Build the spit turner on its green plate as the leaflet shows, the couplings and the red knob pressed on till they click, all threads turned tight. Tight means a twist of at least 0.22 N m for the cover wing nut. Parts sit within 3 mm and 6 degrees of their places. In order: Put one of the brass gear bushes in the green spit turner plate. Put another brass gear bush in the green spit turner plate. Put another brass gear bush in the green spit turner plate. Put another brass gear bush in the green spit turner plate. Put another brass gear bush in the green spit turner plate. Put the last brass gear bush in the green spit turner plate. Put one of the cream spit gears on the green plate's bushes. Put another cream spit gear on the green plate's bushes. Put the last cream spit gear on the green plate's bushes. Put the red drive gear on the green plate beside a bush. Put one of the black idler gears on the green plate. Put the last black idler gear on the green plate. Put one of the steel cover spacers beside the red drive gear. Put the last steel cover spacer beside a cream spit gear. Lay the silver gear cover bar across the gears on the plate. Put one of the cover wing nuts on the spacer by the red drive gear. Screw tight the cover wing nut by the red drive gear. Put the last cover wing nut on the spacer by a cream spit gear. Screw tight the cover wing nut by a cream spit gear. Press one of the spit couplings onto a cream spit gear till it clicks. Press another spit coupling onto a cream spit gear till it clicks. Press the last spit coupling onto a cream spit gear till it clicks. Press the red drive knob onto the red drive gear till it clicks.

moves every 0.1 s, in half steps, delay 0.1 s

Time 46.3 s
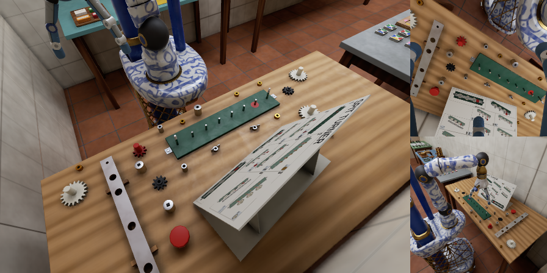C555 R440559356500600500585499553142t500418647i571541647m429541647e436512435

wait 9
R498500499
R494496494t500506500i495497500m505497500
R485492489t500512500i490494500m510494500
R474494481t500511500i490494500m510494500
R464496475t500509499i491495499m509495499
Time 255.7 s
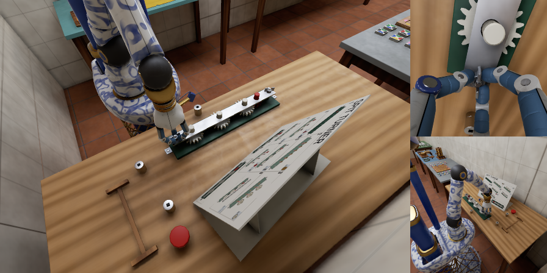C555 R472633339500600500519500402012t500486646i513505645m492511645e441515389

R499500502500542500500
R499500502500528500500
R499498502500522500500t501514493i486498494
R499498502500522500500
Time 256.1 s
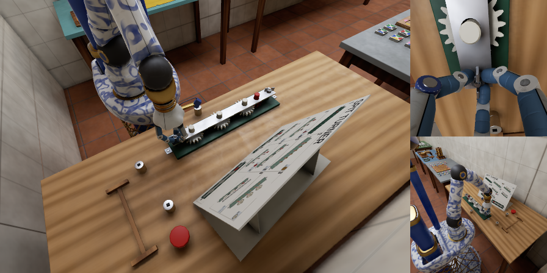C555 R472633339500600500488500401012t500486646i513505645m493512645e442515389

R499500502498522499500
R499500502498522499500
R499500502500520500500t501515492i485499493
R499498502499520502500
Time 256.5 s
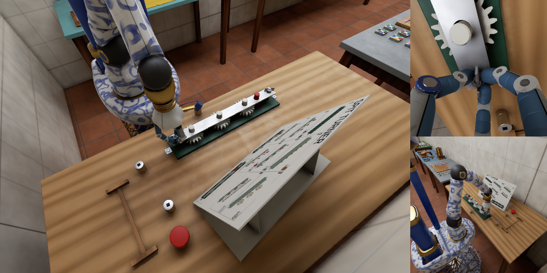C555 R472633339500600500473500404012t500485647i513505646m494513644e442515389

R499498502497522501500
R501500503498522499500
R501500503500522500500t501515492m501478494
R499498502499522502500t501515492
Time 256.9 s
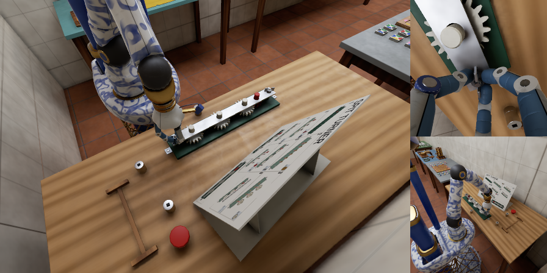C555 R472633339501600500459501409013t500485646i512506645m494514644e442515390

R499498502499522502500t501516492
R499500502500522500500t502516492
R499500502498522499500t502516492
R498498503497522501500t502516492m501476493
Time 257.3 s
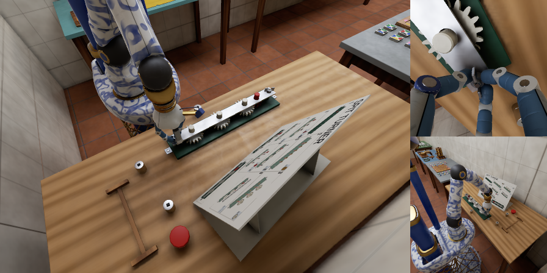C555 R472633339500600501447501415013t500485647i511505645m495515644e443515390

R497498505499522502500t502516492i488500495
R497500505499524502500t502516491
R498500503500536500500t502516491
R499498502500498500500t502516492i487500494
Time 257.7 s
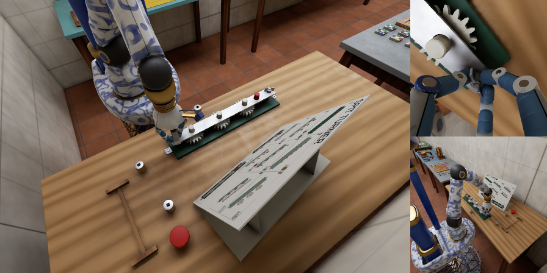C555 R472633339500600500434500425013t500485647i511505645m496516644e443515390

Rt502516492i486501494
Rt502516492
Rt502516492
Rt502516492
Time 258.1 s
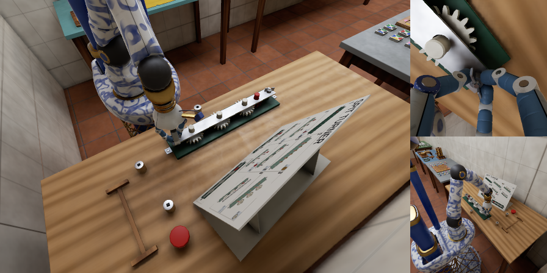C555 R472633338501600500435501424013t500485647i510505645m495515644e443515390

Rt502516492
R498500503499506502500t502516492
R499500506499514502500t502516492
R498498508499518502500t502516492
R498498508499520502500t502516492
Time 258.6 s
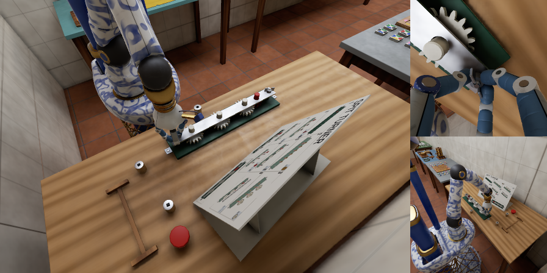C555 R472633339500600500431500428013t500485646i510505645m496516644e443515390

R499500506499520502500t502516492
R499500506499518502500t502516492i486501494
R499498506500514500500t502516492
Rt502516492
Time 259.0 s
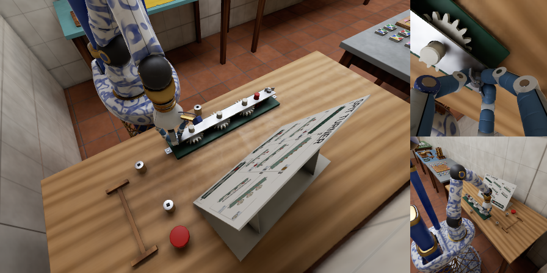C555 R472633339500600500423500436014t500485646i512505645m498517643e443515390

R500498504499504502500t502516492i484501493m497474495
Rt502516492
Rt501514494i489497495m500481496
Rt501506497i497498498m500492498
Rt500499500i502498501m500500499
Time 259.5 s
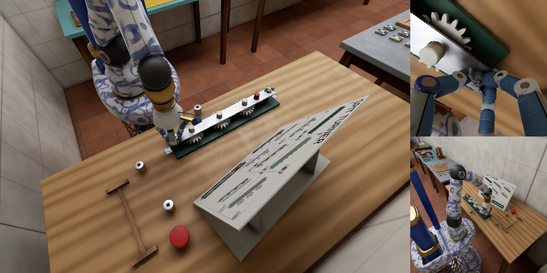C555 R472633339500600500422500437015t500485647i509509645m499518643e443515391

Ri503499500m499500500
Rt500498500i503499500m497499500
R501498503t500497500m496499501
R501496503t500495500i504501500m493500501
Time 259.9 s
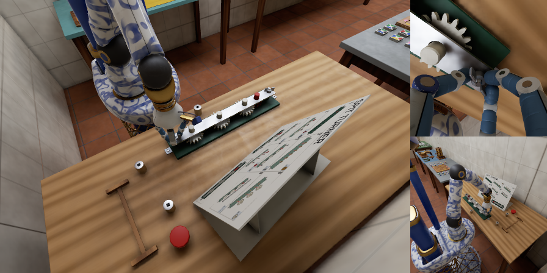C555 R472633339500600500421500438020t500483647i512510646m499520643e443515391

R499484502t500489500i511504500m482499503
R500468500500498500500t500486500i517507500m474502503
R495460497500484500500t500490500i513506501m470497502
R487462490500466500500i507503501m481496501
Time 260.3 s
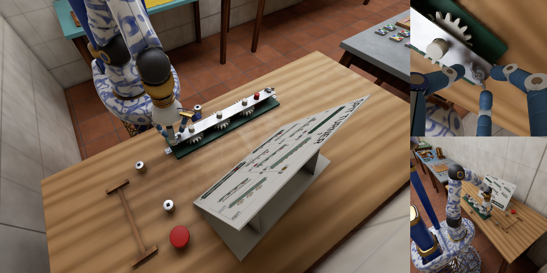C555 R472629339500600500422500437042t500470647i524514646m480521646e441514392

R477472480502448501500m495496501
R468482472502434501500m503498501
R464492470499426502500
R464496470499424502500m503499500
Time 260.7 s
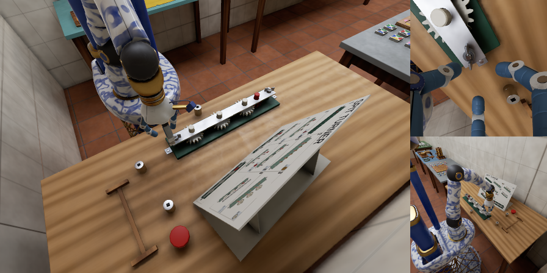C555 R466623335500600500455500411051t500467647i528516647m470517647e436513393

R466498471500424500500
R466500471500424500500
R465500473499424502500
R468500475499426502500
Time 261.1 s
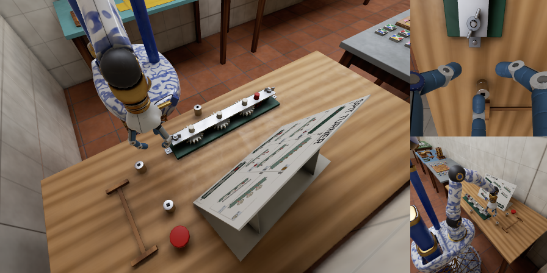C555 R458623329500600500510500400049t500467647i528516647m472517647e435513391

R468502475500424500500
R467504474500424500500
R465508473499426502500
R468512472499426502500
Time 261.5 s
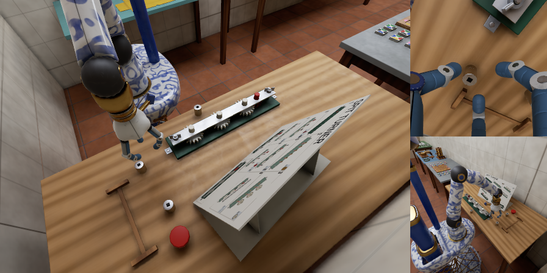C555 R451624323500600500562500421049t500467647i528516647m472517647e434513387

R470518476500428500500
R473526480500432500500
R479530484499440502500
R488528489499454502500
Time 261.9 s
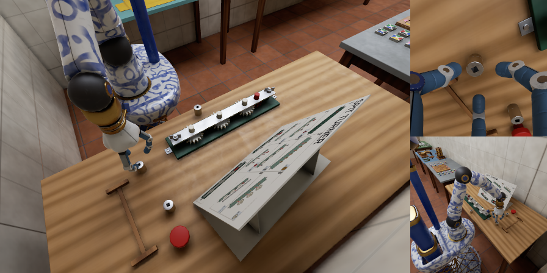C555 R445629318500600500592500462049t500467647i528516647m472517647e434515382

R494524494500468500500
R498520499500480500500
R499512502500490500500
hold
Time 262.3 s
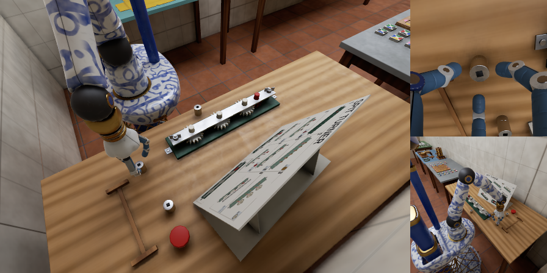C555 R444634317500600500599500483049t500467647i528516647m472517647e435517377

hold
hold
R503508499t500505500i495498500m504498500
R503518499m504497500
R501528498t500505500i495497500m504497500
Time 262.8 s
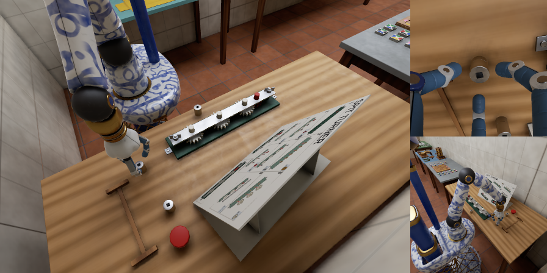C555 R444634317500600500599500484048t500468647i528516647m472516647e435517377

R500532500t500505500i495497500m504497500e517512482
R500526500t500505500i495497500m504498500
R500516500t500505500i495497500m505498500
Rt500505500i495497500m505498500
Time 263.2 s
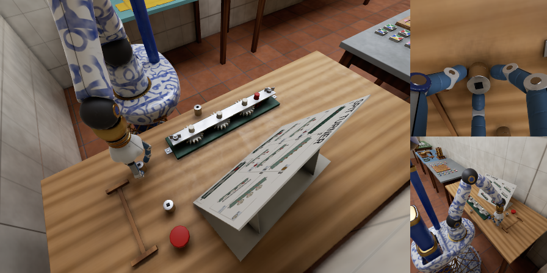C555 R444640317500600500599500484034t500475647i521512647m478513647e438519373

Rt500505500i495497500m504497500
Rt500505500i495497500m504497500
Rt500501499i498499499m501499499
Rt500504498i494497497m505497498
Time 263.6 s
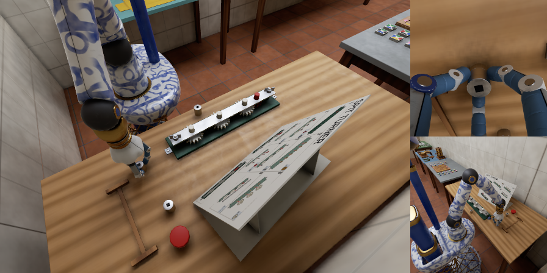C555 R444641317500600500599500484025t500480647i518510648m481511647e438519372

R501498498t500508496i490494494m509495495
R500488500t500510496i488493494m512494495
R500472500t500508497i490494495m510495495
R503452502500498500500t500506497i492495496m508496496
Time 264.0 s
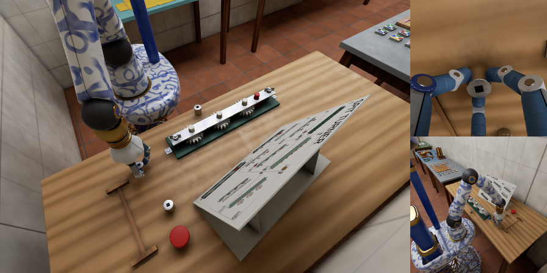C555 R444640317500600500599500484023t500481646i516510647m482510646e438519373

R509436505500496500500t500506498m508496497
R524422518500496500500t500507497i491494495m509495496
R539414532500494500500t500508497i489494495m510495496
R563428548500492500500t500509496i488493494m511494495
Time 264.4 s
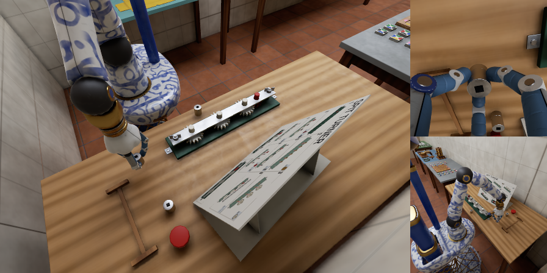C555 R446627319500600500599500486023t500481647i517509647m482510646e434515382

R581450560502492501500
R593472567502492501500
R595490571500492500500
R592500569501492498500
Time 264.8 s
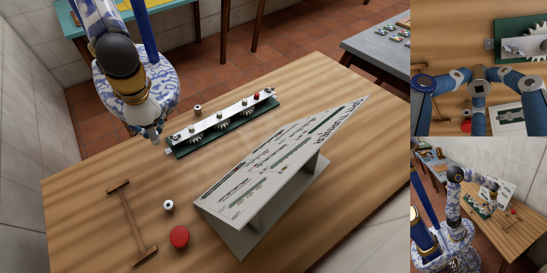C555 R463616331499600499600501491023t500481646i516509647m483510646e431512393

R587506566503492499500
R571514553503494499500
R555520541501496498500
R530524524
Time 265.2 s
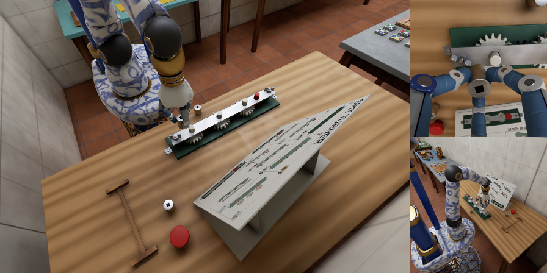C555 R481617344499600500600501497023t500481646i516509647m483510646e434512395

R513522510
R503514502
hold
hold
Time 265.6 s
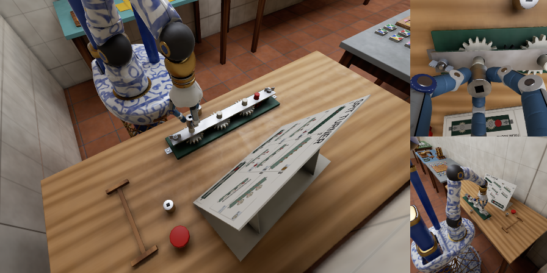C555 R485621347500600500600500497023t500481646i516509647m483510646e437513394

hold
Rt500511495i486491492m514492492
R500502500501498498500t500519491i476486485m524487486
R498504499502498497500t500524486i470482478m530483479
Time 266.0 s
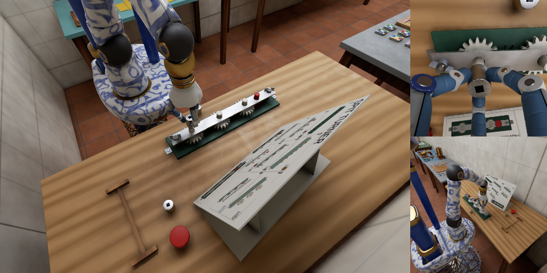C555 R485621347500600500600500498022t500481646i516509647m483510646e437513394

R498506499t500524486
R498508499i469482477
R500510500
R500510500t500523487
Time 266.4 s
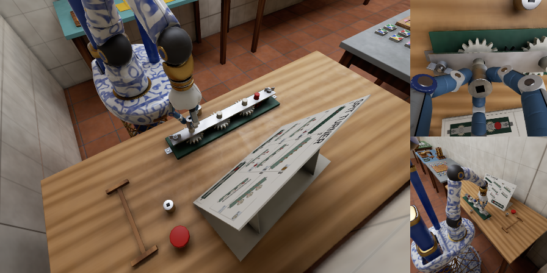C555 R485623347501600501600499498021t500482646i516509646m484510646e437513393

R499508502
R499508502
R500510500
R500510500
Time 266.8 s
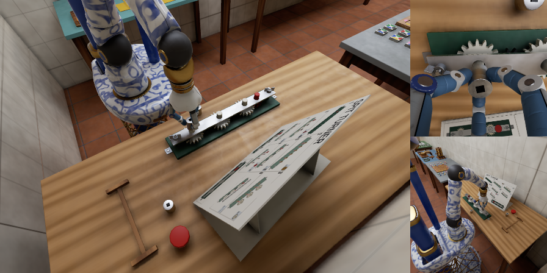C555 R485625347501600501600499498021t500482646i516509646m484510646e438513392

R500512500
R500514500
R500514500
R500516500
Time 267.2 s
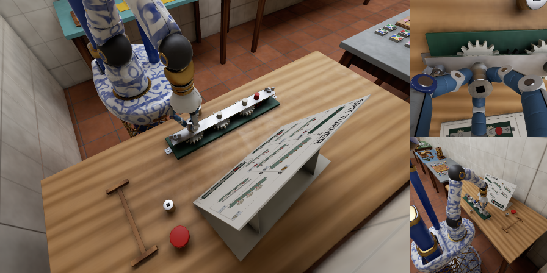C555 R485627347501600500600499498021t500483646i516509646m484510645e439514391

R500518500
R499522502
R499518502
R500522500
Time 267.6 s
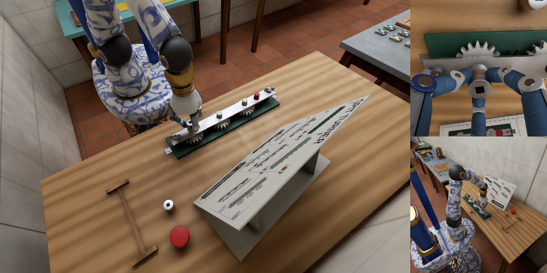C555 R485628347502600500600498498021t500483645i516509646m484509645e440514391

R500522500
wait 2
R500512500t500512494i483490491m516491492
R500502500t500500501i499500500m501500500
R500500500t500499500i501500500m499500500
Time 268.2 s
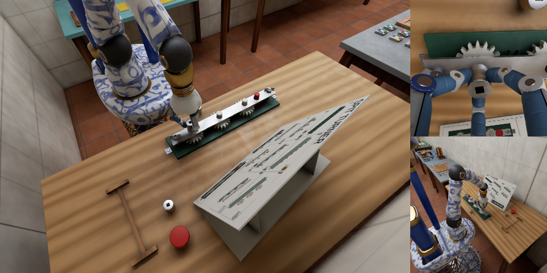C555 R485628347502600501600498498022t500482646i516509646m483509645e440514391

Rt500499500i501500500m499501500
Rt500499499i501500499
R500498500t500498500i502501500m499501500
R500484500t500490500i508505500m492505500
R499470497t500488500i511506500m488507500
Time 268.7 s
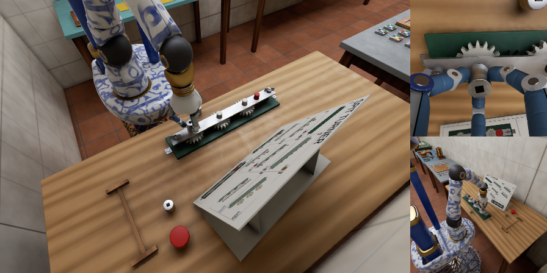C555 R485627347501600501600499498028t500478646i519511646m481511646e440514391

R496456486t500491500i508505500m492505500
R494450466500504500500m497502501
R487462435500508500500i501501501
R479480407499510502500
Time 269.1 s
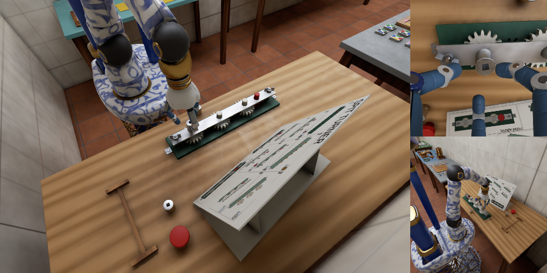C555 R484618342502600500600498497049t500468646i528516646m472516646e436513393

R475494391499512502500
R475500391499514502500
R477502392500514500500
R476504389498514499500
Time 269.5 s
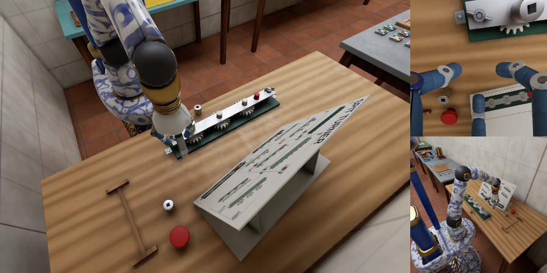C555 R478616319500600501599500487049t500468646i528516647m472516647e441516383

R475512391497514501500
R478522395497514501500
R479536405497512501500
R481548420497510501500e523548440
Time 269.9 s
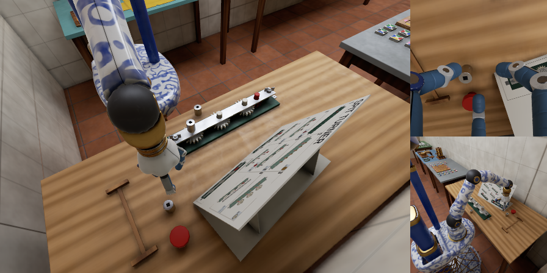C555 R473620296500600501597500477049t500468646i528516647m472516647e446524368

R488556445498508499500e521540452
R495556469498506499500
R498544487497504501500
R499530497
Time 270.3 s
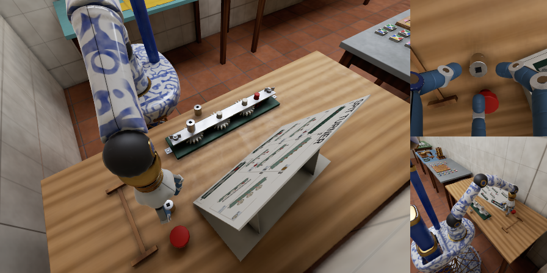C555 R470631286500600501596500472049t500468646i528516647m472516647e450533356

R500514500
hold
hold
hold
R502508501t500504501i495497500m505497500
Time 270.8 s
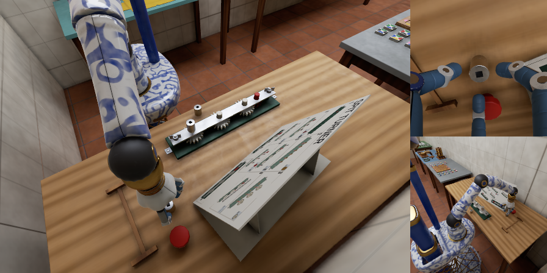C555 R470634285500600500596500471049t500468646i528516647m472516647e451534355

R502518501500502500500
R502528501t500504501i495497500m505497500
R499530502t500506500i495497500m505497500
R499524502t500506500i495497500m505497500
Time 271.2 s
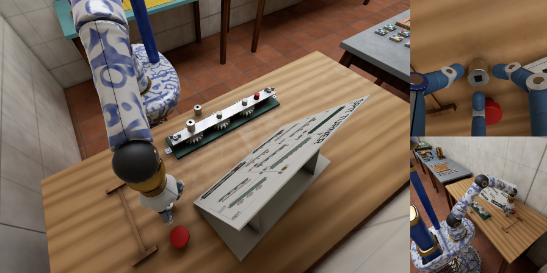C555 R470637285499600500596500471039t500471647i524514647m477514647e452536354

R500514500t500506500i495497500m505497500
R500506500t500506500i495497500m505497500
Rt500506500i495497500m505497500
R500500500t500501499i495497499m501499499
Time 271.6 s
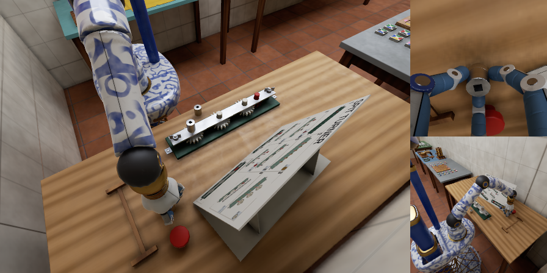C555 R470641286499600500596500471027t500478647i518511647m482511647e452537353

Rt500504498i496498498m504497498
Rt500507497i493496496m509495496
Rt500509497i492495496m510495496
Rt500508497
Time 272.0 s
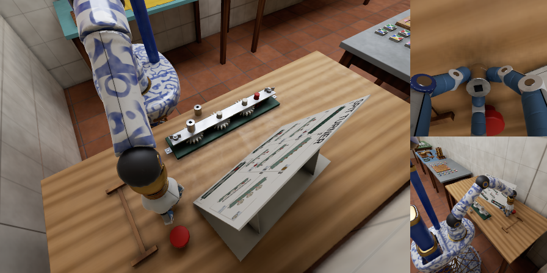C555 R470641286500600500596500471024t500480647i517510647m483510647e452537353

R500498500i492495496
R500486500t500507497
R500470500500498500500
R501450505
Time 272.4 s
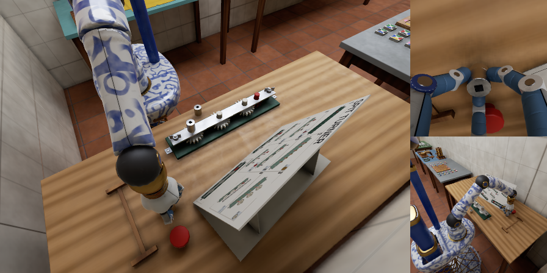C555 R470639285500600500596500471023t500480647i517510647m483510647e452537353

R507432516500496500500
R519418539500492500500t500508497i490494495m510493495
R531418562502490501500t500509496i489494494m511493494
R542430584502490501500i488493494m512492494
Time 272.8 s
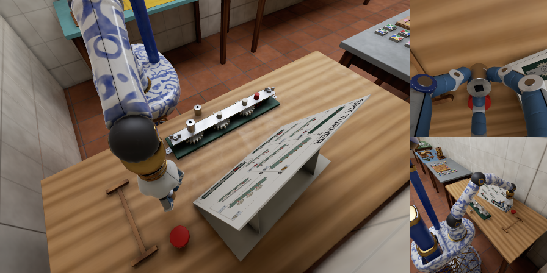C555 R473624291500600499597500475023t500480647i517510647m483510647e450530360

R550448602500490500500i489493494m512493494
R555466613500488500500
R559480617502486501500
R559490617503488499500
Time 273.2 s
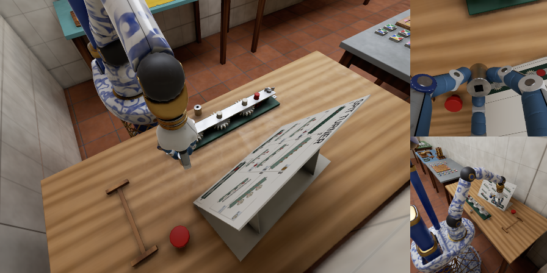C555 R484614313500600499599500483023t500481647i516510647m483510647e447520376

R558496619503488499500
R558500619502488501500
R557502614502488501500
R554504610503488499500
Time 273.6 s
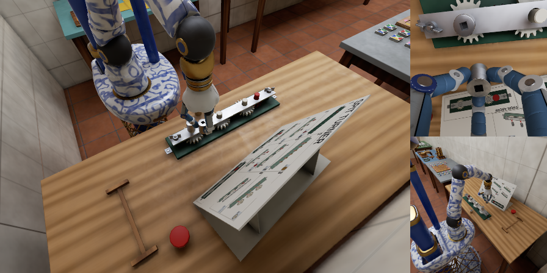C555 R498614338500600499600500492023t500481647i516510646m483510647e445516388

R550508602503490499500
R542518584503492499500
R531526559
R517528535500498500500
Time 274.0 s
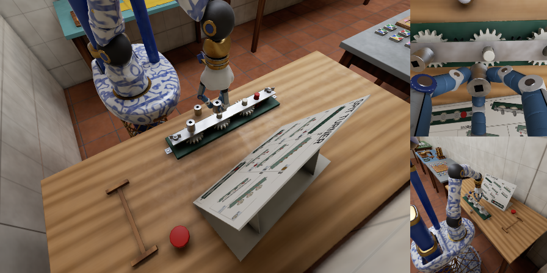C555 R508617358500600500600500499023t500481647i516510646m483510647e446515393

R506526517500498500500
R501514505
R500504500
hold
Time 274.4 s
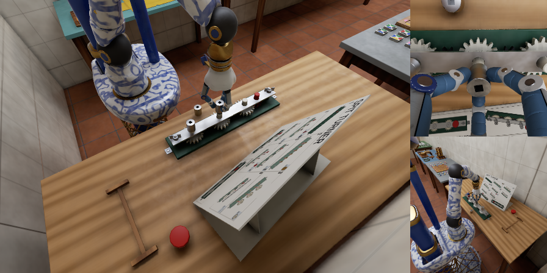C555 R510621362500600500600500500023t500481647i516510646m483510647e449516393

hold
R499500497t500515493i481489489m520489489
R499504497500498500500t500524487i472484480m529484480
R499506497500496500500t500525486i470482478m531483478
R499508497
R500508500
